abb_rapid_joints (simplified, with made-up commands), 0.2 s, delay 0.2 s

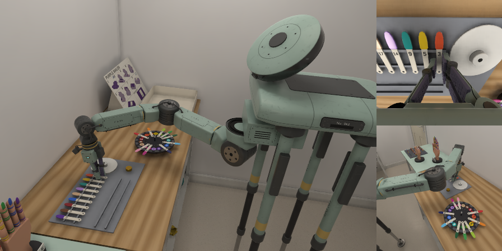R joints 34 96 -93 73 -78 96 40, 811 25 30, -14 0 -99, -3 -100 0, 11. Torso joints 619. Base. Camera 358 928 853, 7 -86 -50, -99 -12 7
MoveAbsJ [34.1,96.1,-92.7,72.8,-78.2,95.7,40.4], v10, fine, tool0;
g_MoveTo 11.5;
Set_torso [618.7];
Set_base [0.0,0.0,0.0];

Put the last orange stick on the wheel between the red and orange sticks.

MoveAbsJ [34.9,97.2,-91.3,73.4,-77.5,96.9,40.6], v80, fine, tool0;
g_MoveTo 8.8;
Set_base [-0.1,-0.2,0.0];
